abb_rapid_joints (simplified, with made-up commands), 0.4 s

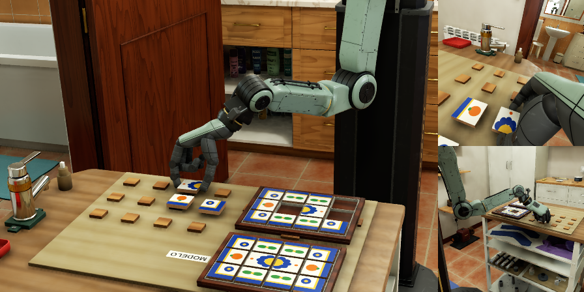R joints 30 2 105 -22 -68 67, 534 -323 31, 42 -1 -91, 3 -100 3, 30, tips 19 22 149, 19 90 150, 8 53 90, -14 49 80. Torso joints 651. Camera 1950 375 790, -84 -37 -39, -38 92 -5
MoveAbsJ [30.5,2.4,105.4,-22.1,-68.5,66.6], v10, fine, tool0;
g_MoveTo 29.8;
Set_thumb [19.2,22.2,148.6];
Set_index [19.4,89.6,150.1];
Set_middle [7.7,52.5,89.5];
Set_ring [-13.6,48.7,79.5];
Set_torso [651.2];

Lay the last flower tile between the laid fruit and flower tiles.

MoveAbsJ [30.5,2.6,106.3,-21.9,-69.6,66.1], v20, fine, tool0;
g_MoveTo 13.2;
Set_thumb [20.3,32.3,147.4];
Set_index [20.6,79.2,148.9];
Set_middle [7.8,52.6,83.2];
Set_ring [-13.6,48.7,74.6];
